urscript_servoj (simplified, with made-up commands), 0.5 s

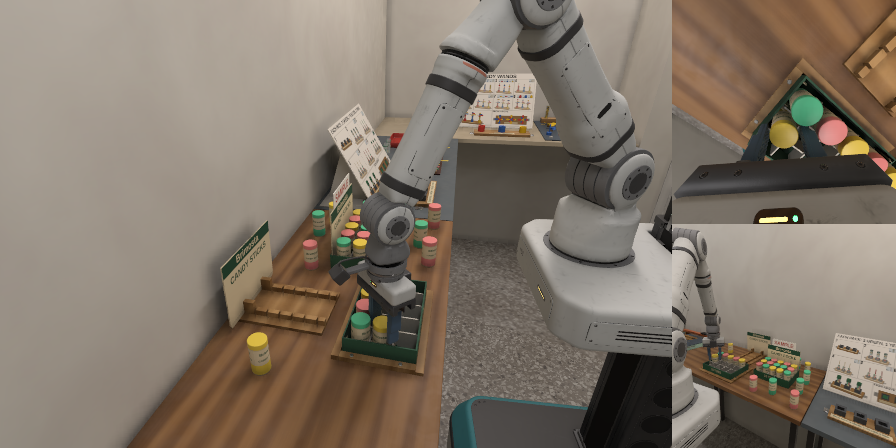R joints -29 35 118 -1 27 -9, 466 224 61, 0 0 -100, 62 -78 0, 43. Torso joints 539. Base. Camera 441 801 569, 16 -88 -45, -99 -16 -4
servoj([-0.5068, 0.6074, 2.0549, -0.0102, 0.4767, -0.1565])
rq_move(156)
set_torso([0.539])
set_base([0.000, 0.000, 0.0000])

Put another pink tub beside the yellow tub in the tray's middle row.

servoj([-0.5068, 0.5837, 2.0564, -0.0105, 0.4979, -0.1567])
rq_move(139)
set_base([0.000, 0.000, -0.0001])
